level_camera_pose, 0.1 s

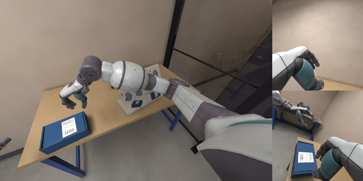R -317 417 340, -8 100 0, -100 -8 -2, 37, tips 21 29 153, 30 87 155, 6 87 154. L -580 415 175, 9 43 90, 68 63 -38, 50, tips 21 -23 153, 30 -93 154, 5 -94 154. Base. Head -25 42. Camera 662, 0 67 74, 100 0 0
R421604335492600500400492498037t500500500i500500500m500500500 L355604294509543590568563462050t500500500i500500500m500500500 B500500500 E500500

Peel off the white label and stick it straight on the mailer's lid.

done
